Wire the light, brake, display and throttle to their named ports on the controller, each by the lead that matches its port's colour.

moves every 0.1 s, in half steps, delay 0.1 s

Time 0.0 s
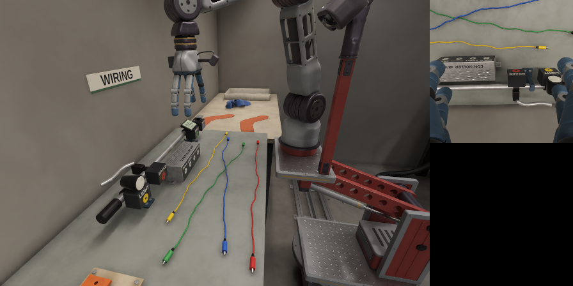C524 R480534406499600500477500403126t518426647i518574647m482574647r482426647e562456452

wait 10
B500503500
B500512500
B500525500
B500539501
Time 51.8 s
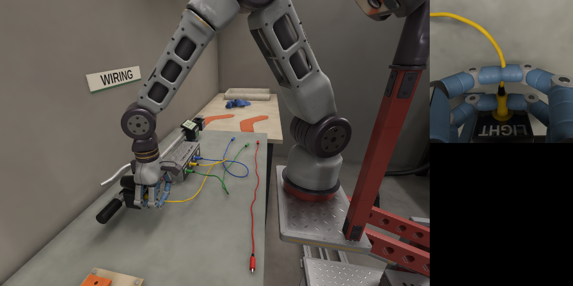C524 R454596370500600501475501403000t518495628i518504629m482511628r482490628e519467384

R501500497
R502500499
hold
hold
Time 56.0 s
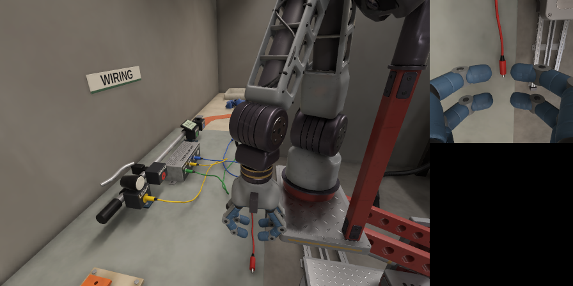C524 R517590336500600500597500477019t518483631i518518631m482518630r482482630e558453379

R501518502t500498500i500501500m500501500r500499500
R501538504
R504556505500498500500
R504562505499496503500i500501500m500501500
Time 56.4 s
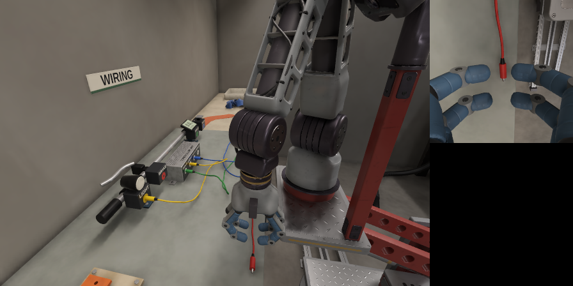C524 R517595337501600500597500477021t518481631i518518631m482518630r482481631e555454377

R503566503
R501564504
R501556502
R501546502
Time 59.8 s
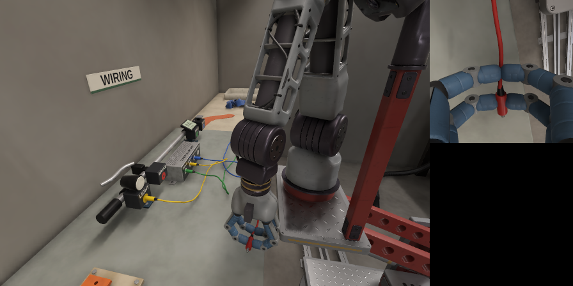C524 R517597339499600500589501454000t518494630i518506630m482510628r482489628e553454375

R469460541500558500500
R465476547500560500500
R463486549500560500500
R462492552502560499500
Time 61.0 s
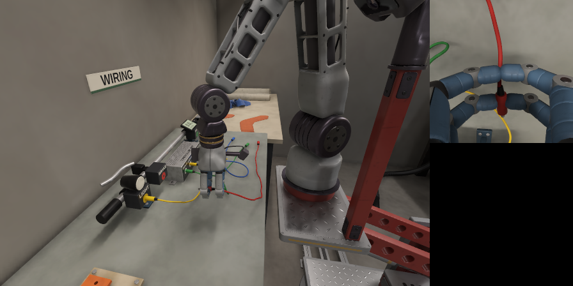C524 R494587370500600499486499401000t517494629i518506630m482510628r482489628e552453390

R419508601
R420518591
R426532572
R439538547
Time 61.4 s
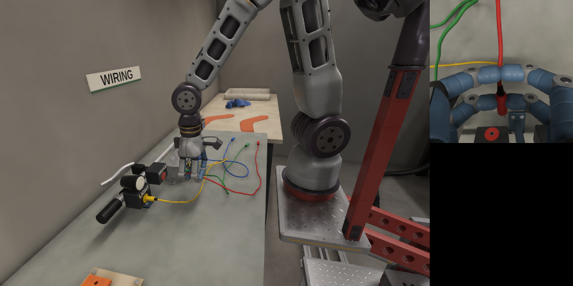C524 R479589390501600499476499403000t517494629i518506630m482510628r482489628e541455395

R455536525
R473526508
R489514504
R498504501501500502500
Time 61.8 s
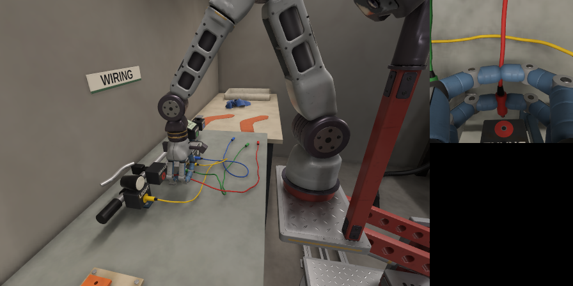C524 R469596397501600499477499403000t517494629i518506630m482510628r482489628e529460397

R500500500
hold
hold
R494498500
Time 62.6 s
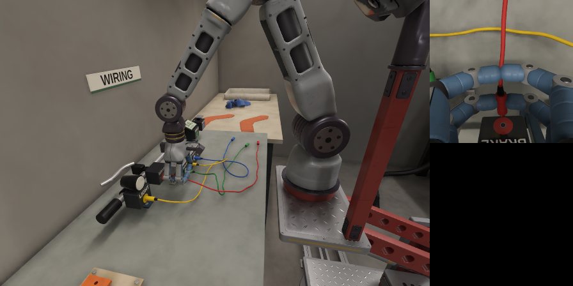C524 R467596397500600499476499403000t517494629i518506630m482510628r482489628e528461397

R482500504
R483498505
R482500504
R480500504
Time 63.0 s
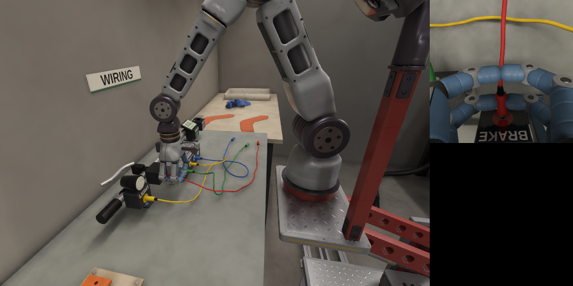C524 R463596398500600500475500403000t517494629i518506630m482510628r482489628e526462397

R478500505
R474498504
R474500504
R477498505r500532475
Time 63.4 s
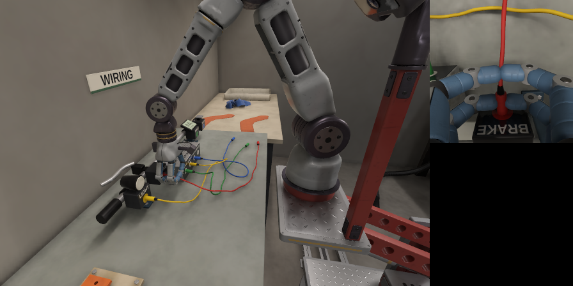C524 R461596398501600500475501403000t517494630i518506630m482510628r482489628e524463398

hold
hold
R490498501
R501498497
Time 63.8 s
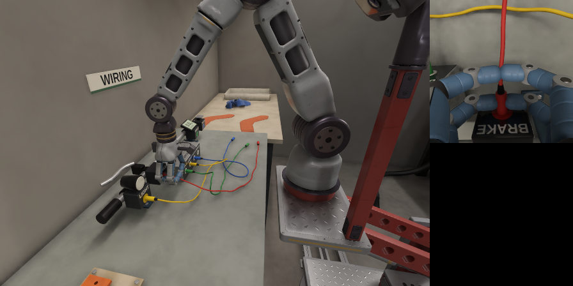C524 R461596398500600501475501403000t517494630i518506630m482510628r482489628e523463397

R502498499
hold
R500500500
hold
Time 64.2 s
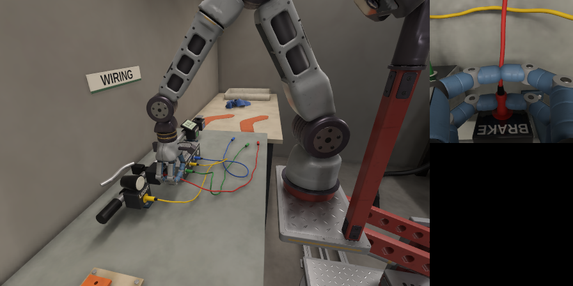C524 R461596398500600500475500403000t517494630i518506630m482510628r482489628e524463398

hold
R498500501t501519484i500470473m500471478r500529478
R496500501t501508492i500484487m500483489r500517489
Rt501494499i500504498m500500499r500500499
Rt501489501i500512501m500507502r500494502
Rt500489502i500513501m500508502r500493502
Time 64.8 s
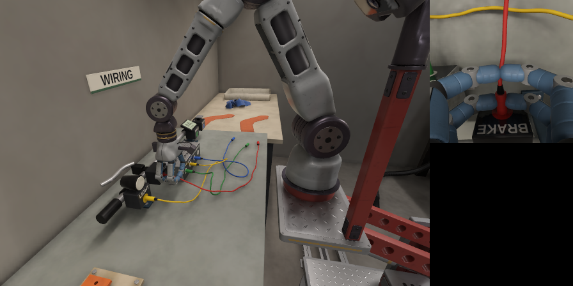C524 R461596398500600500475500403000t518492629i518507630m482511629r482488629e524463397

Rm500507502
Rt500498500i500503500m500503501r500498501
Rt500501500m500499500
R500498500i500499500m500499500
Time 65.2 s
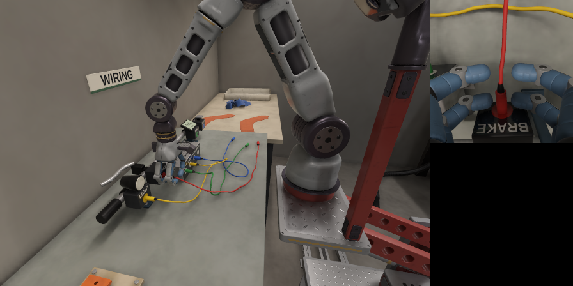C524 R460596398500600500475500403021t518481631i518519631m482519631r482482631e524463398

R500494500
R502488499
R506480498
R523472501500502500500
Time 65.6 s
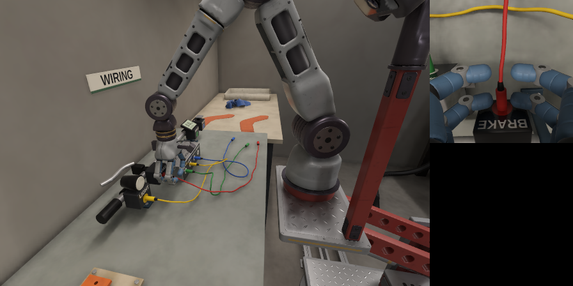C524 R461594398500600500475500403019t518483631i518518630m482518631r482482631e525462398

R542466508501506502500
R565470532501516502500
R579478559500524500500
R590490585499534498500
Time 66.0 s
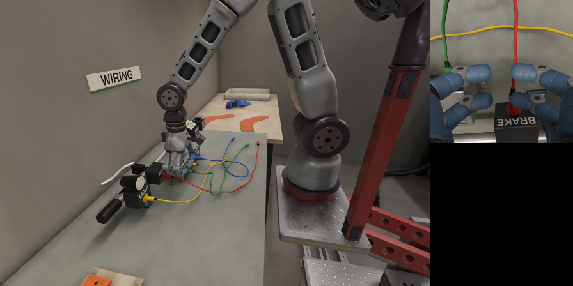C524 R470589402499600501468500405019t518483631i518518630m482518631r482482631e534458398

R593496596499542498500
R593502603500546500500
R592502605502550499500
R592504605502552499500
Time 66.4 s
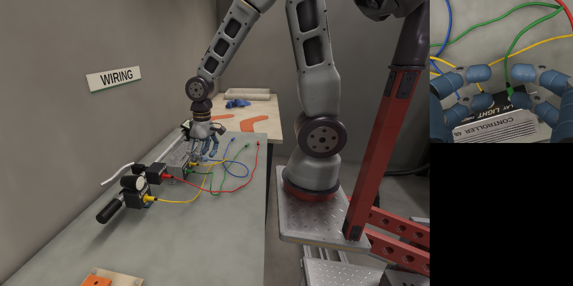C524 R489588422499600500443499418019t518483631i518518630m482518631r482482631e548454404

R592504605501554497500
R592502605501554497500
R591502608501556497500
R593502607502556499500
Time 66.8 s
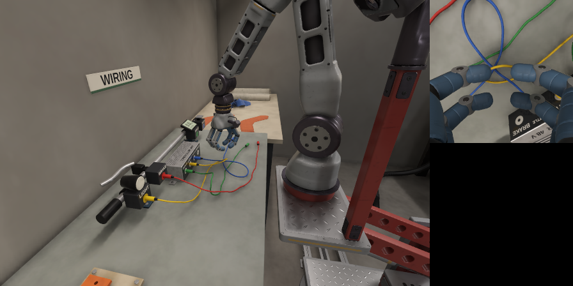C524 R507588443499600500417499445019t518483631i518518630m482518631r482482631e556452409

R591504608502554499500
R590504606502552499500
R589504608501552497500
R591502608501550497500
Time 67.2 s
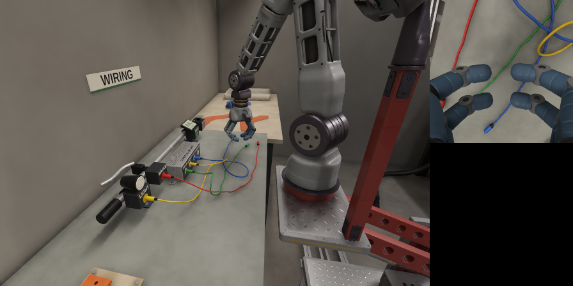C524 R526589464499600500402499479019t518483631i518518630m482518631r482482631e561452415

R588502606501546497500
R581504596502538499500
R571504585502532499500
R555502568501524497500
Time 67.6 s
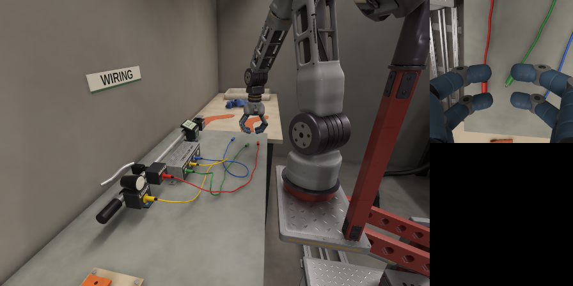C524 R543590484499600500400499509019t518483631i518518630m482518631r482482631e564454425

R541500550501516497500
R522500529
hold
R501502502500500500500
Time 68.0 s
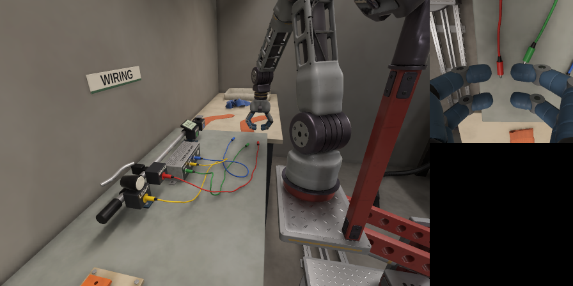C524 R550590492500600500402499518019t518483631i518518630m482518631r482482631e566456431

hold
R500500500
hold
R500508500t500498500i500501500m500501500r500499500
R499526498
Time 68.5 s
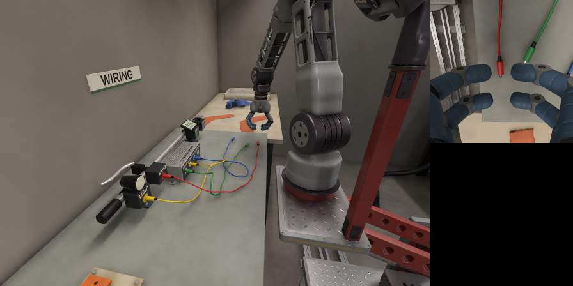C524 R550590492499600500402499518019t518483631i518518630m482518631r482482631e566456431

R499546496499498498500t500499500
R501562496
R501568497
R503568497500498500500
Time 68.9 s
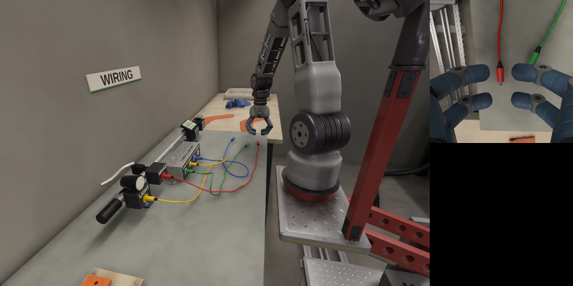C524 R550598492500600500402500517022t518481631i518519631m482519631r482481631e564459438

R501560497
R501552497
R500538500
R500526500
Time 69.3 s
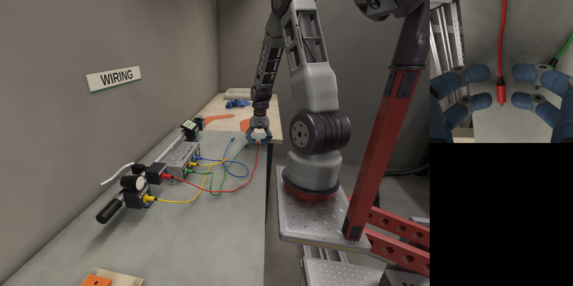C524 R550610491500600500401500516022t518481631i518519631m482519631r482481631e562464448

R500516500
hold
hold
hold
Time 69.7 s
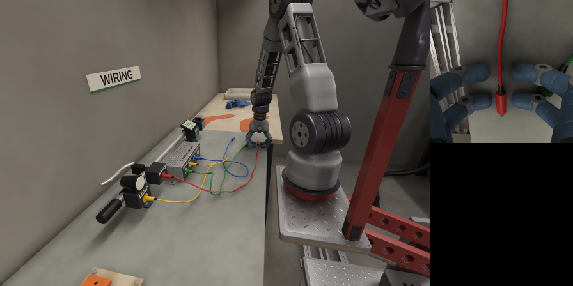C524 R550614492500600500401500516021t518481631i518519630m482519630r482481630e561466451

Rt500504500i500497500m500497500r500503500
Rt500505500i500495500m500495500r500505500
Rt500505500
Ri500495500m500496500r500504500
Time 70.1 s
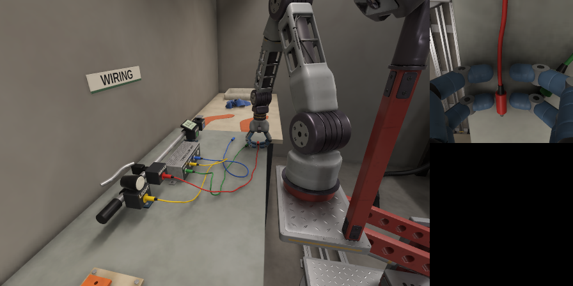C524 R550614492500600500401500516014t518485630i518515630m482515630r482484630e561466451

Rt500502501i500496501m500496501r500504501
Rt500502501i500496501m500496501r500504501
Rt500503500i500495500m500501500r500499500
Rt500504500i500495500r500499500
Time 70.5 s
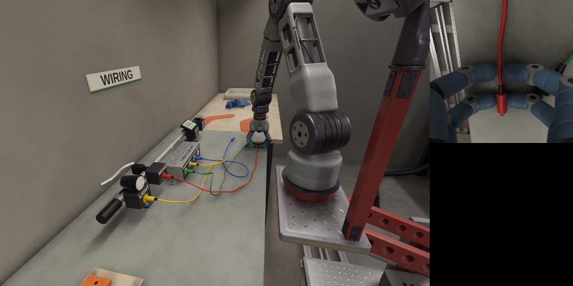C524 R550614492500600500401500516006t518488631i518511631m482513631r482487631e561466451

Rt500504500i500495500
Rt500504500i500495500
Rt500504500i500495500
Rt500502500i500497500
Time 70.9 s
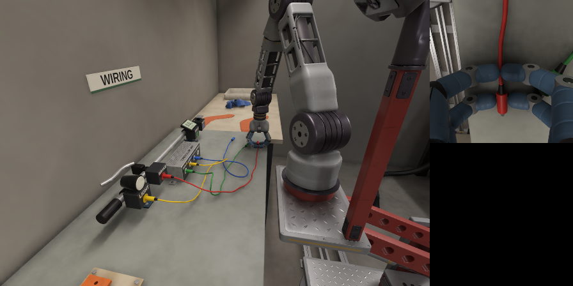C524 R550614492500600500401500516000t518491631i518507631m482514630r482486630e561466451

Rt500508494i500486491m500487493r500514493
Rt500517486i500474478m500474482r500526481
Rt500523479i500467467m500468472r500532471
Rt500522481i500468469m500470475r500532472
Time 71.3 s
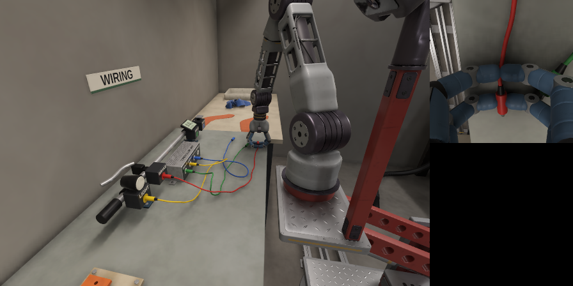C524 R550614491500600500401500516000t518493630i518506630m482511628r482489629e561466451

R500494500r500531474
R500482500m500470476
R500462500502494499500i500468470
R498440501500484500500
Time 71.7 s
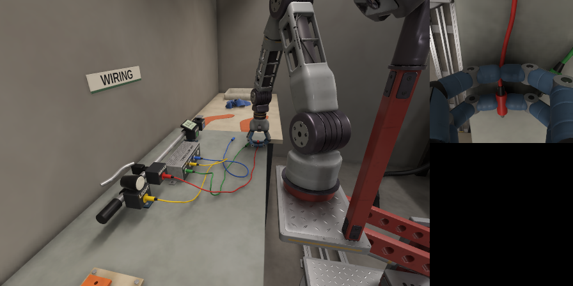C524 R550612491500600500401500516000t518493630i518506630m482511628r482489628e561465450

R492420496500470500500
R482410491500456500500t500522481
R467414477500446500500
R449432466498442501500
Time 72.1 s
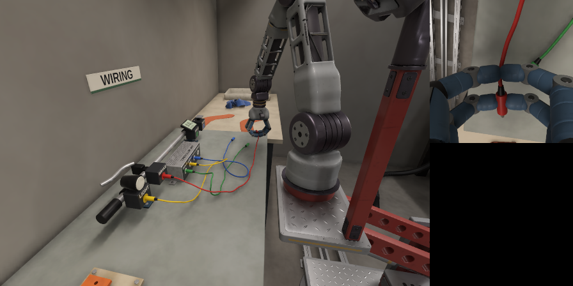C524 R548596490500600501400500493000t518493629i518506629m482511628r482489628e564458437

R435456455498440501500i500468470
R428478452500440500500
R427492450500440500500t501521482i500469471
R425498450498440501500r500531475
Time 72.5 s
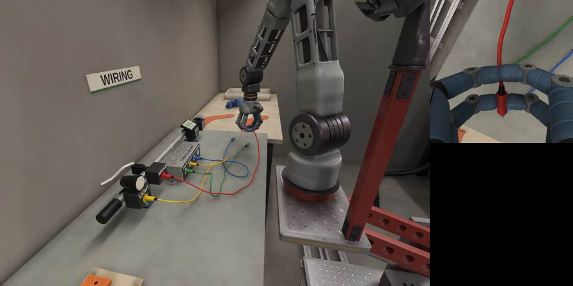C524 R535587481501600501412501453000t518494629i518505629m482511628r482490628e563454424

R425500450498438501500i500469470
R425500448499438503500t500522481i500468469m500469475
R422502447499440503500
R417504444498440501500
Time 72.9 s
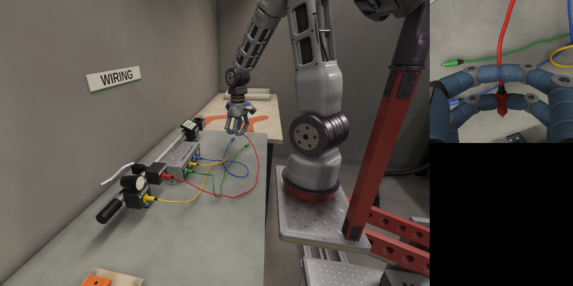C524 R520587471501600500439501421000t518494630i518505630m482511628r482490628e558454421

R410520447500444500500
R405540451500450500500
R413562463498464501500
R432576478499482503500
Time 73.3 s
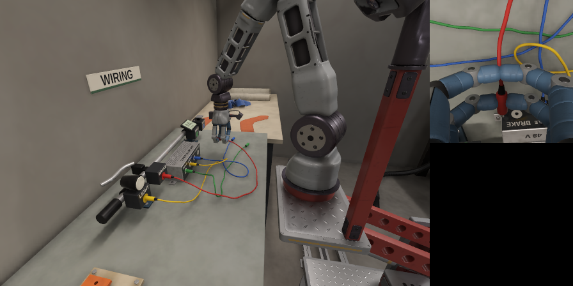C524 R502593460501600501472501404000t518494630i518505630m482511628r482490628e549456420

R456574493
R473560502501500502500
R485536505
R492516502
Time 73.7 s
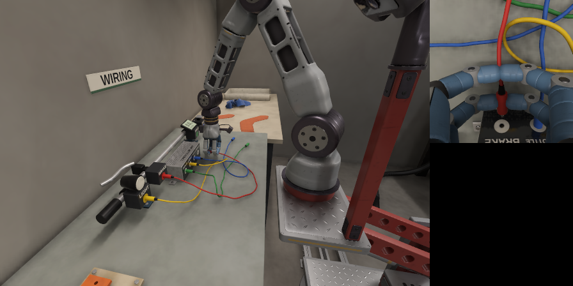C524 R493606459501600500477500403000t518494630i518505630m482511628r482490628e534463427

hold
hold
hold
R493500504
R483500507
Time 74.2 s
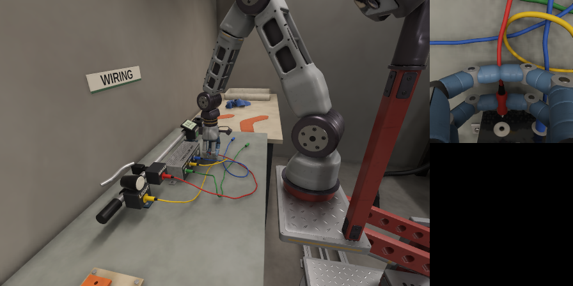C524 R492607459500600500477500403000t518494630i518505630m482511628r482490628e533464429

R475502508498500501500
R475500506
R477500505
R481500506
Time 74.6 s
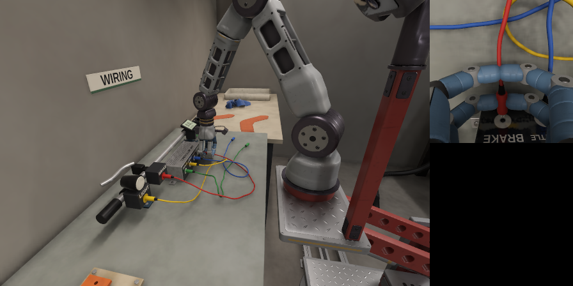C524 R488607460500600500477500403000t518494630i518505630m482511628r482490628e530465430

R481500506
R481500506
R477500507
R473500508
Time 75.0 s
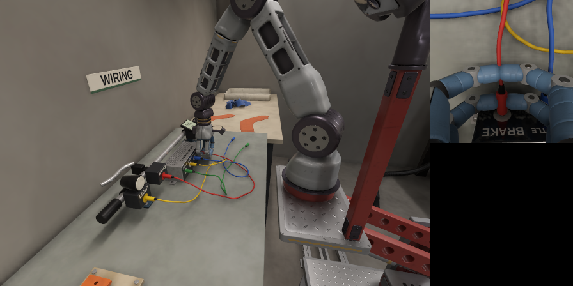C524 R486607461500600499477499403000t518494630i518505630m482511628r482490628e529466430

hold
hold
hold
R493500504
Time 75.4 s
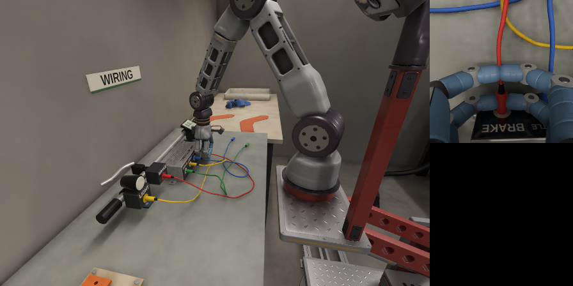C524 R484607461500600499477499403000t518494630i518505630m482511628r482490628e528467430

R503500501
R504502501
hold
hold
R500502500i500469469
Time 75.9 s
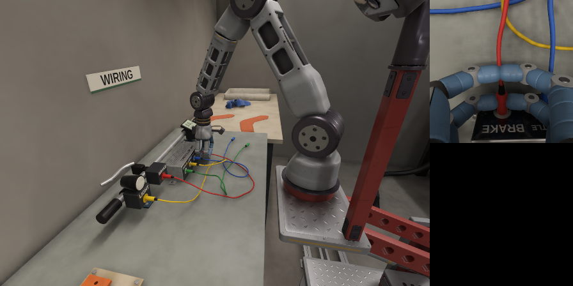C524 R485607461500600500477500403000t518494630i518505630m482511628r482490628e529466430

R498502501t500515487i500477479m500476483r500524483
Rt500501496i500495494m500492496r500508496
Rt500490501i500511500m500505502r500495502
Rt500490501i500512500m500507502r500493502
Rt500490502i500513501m500507502r500492502
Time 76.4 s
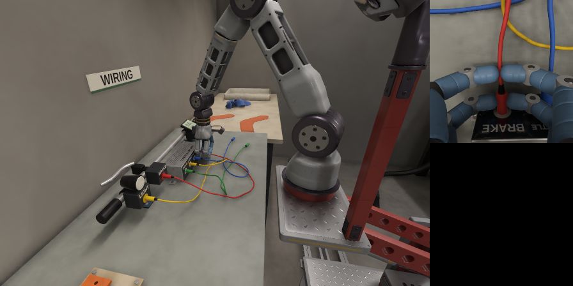C524 R485607461500600500477500403006t518488630i518510629m482513629r482487629e529466430

Rt500496500i500506501r500495501
Rt501500500m500502501r500499501
R500498500t500501500i500499500r500501500
R499494498t500501500
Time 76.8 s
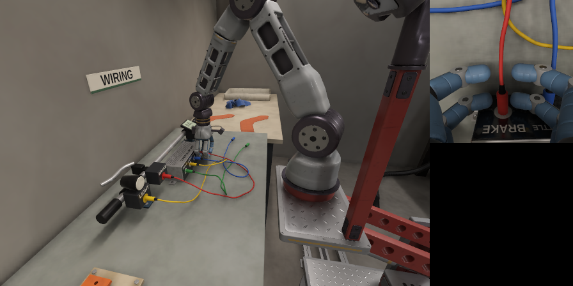C524 R485607461500600500477500403021t519482631i518518630m482518630r482482631e528467430

R501486497
R504478499
R512462498500504500500m500499500
R520450498500512500500
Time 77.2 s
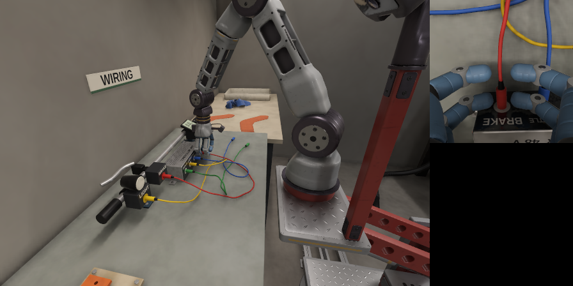C524 R485604461500600500477500403019t518482630i518518630m482518631r482482631e530465429

R530440501500528500500
R536444507500542500500
R545454515500552500500
R551466522500558500500
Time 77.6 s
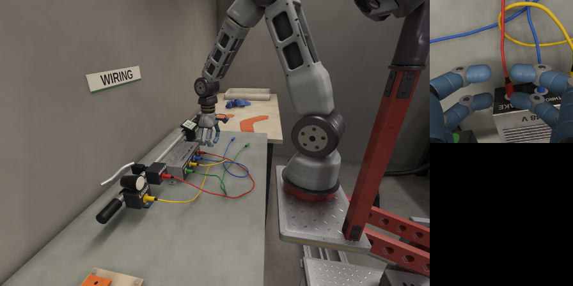C524 R491593462499600500456500410019t518482631i518518630m482517631r482482631e540460424

R553476527499560498500
R553484529499562498500
R550494532499560498500
R550500532500560500500
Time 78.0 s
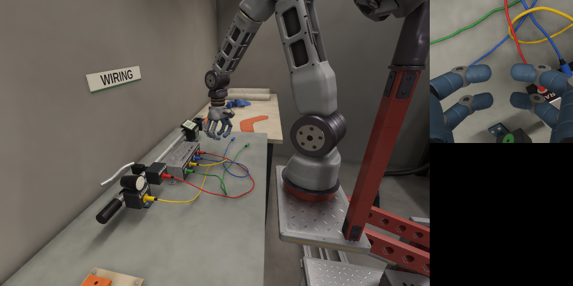C524 R502588467500600500423499436019t518482631i518518630m482517631r482482631e548457422

R546502534500560500500
R548502533501560497500
R546504532499560498500
R548504531499560498500
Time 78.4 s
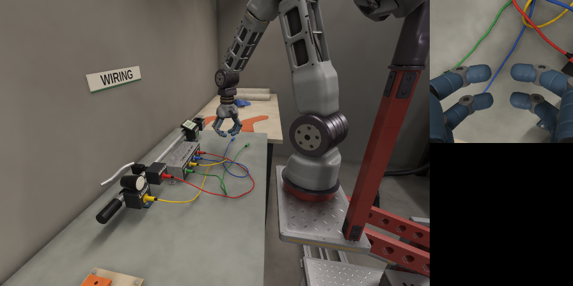C524 R512589474500600500404500472019t518482631i518518630m482517631r482482631e552456424

R548502533500560500500
R551502534501560497500
R551502536501560497500
R551504536499558498500
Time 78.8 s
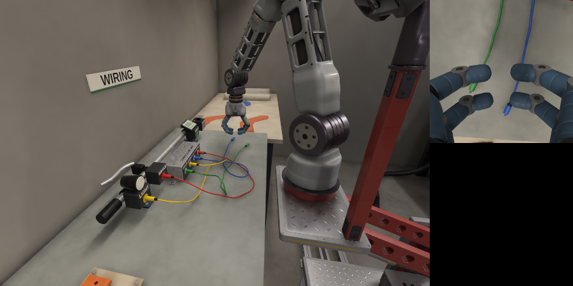C524 R522589481500600500401500514019t518482631i518518630m482517631r482482631e556456427

R551504536500554500500
R548504533500546500500
R540502527502536499500
R532502521501526497500
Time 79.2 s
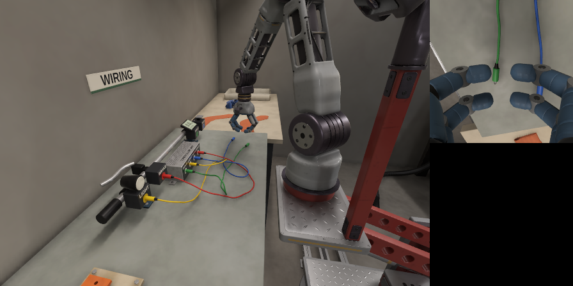C524 R532590488499600499412500548019t518482631i518518630m482517631r482482631e559457430

R518500511499514498500
hold
R500500500
hold
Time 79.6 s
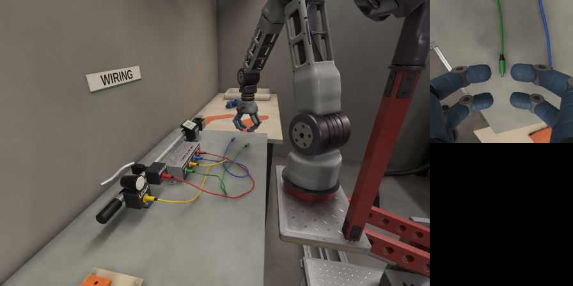C524 R535590490500600499417500556019t518482631i518518630m482517631r482482631e560457432

Rm500501500
R497510499t500499500i500501500m500502500r500499500
R497528497
R496548495t500499500
R496560495503500501500
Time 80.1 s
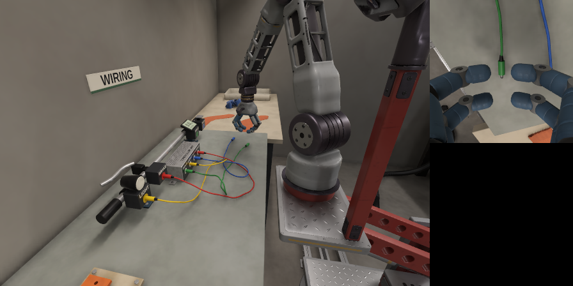C524 R535592490500600499417501555020t518482631i518518630m482519631r482482631e559458433

R494566495
R496566495
R497560497
R499550498
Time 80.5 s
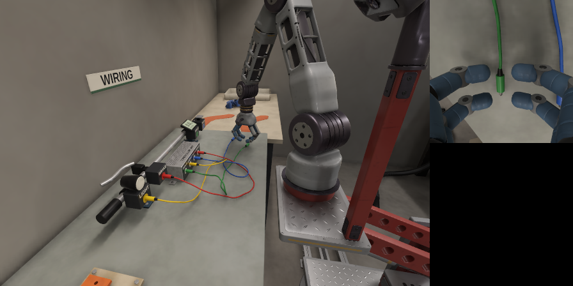C524 R534605489500600500417500555021t518481631i518518630m482519631r482481631e555462442

R500538500
R500526500
R500514500
hold
